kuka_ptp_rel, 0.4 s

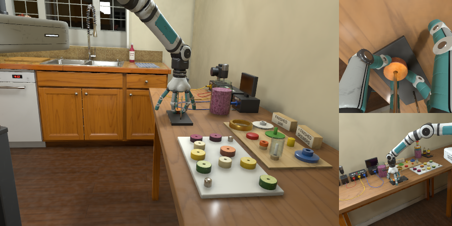R joints -58 80 47 0 52 122, 429 597 30, 0 0 -100, 44 -90 0, 38, tips 0 -25 145, 88 -29 145, 13 24 146, -18 21 146, -90 -29 145. Torso joints 888. Camera 624 -451 341, -21 93 -30, 97 23 5

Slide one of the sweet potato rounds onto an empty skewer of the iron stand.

PTP_REL {A1 -0.01, A2 -1.92, A3 1.93, A4 0.03, A5 -0.08, A6 0.00}
GRIP(37.8)
SET_thumb({thumb_x 0.0, thumb_y -33.4, thumb_z 21.5})
SET_middle({middle_x 16.4, middle_y 29.1, middle_z 19.0})
SET_ring({ring_x -20.6, ring_y 26.5, ring_z 19.4})
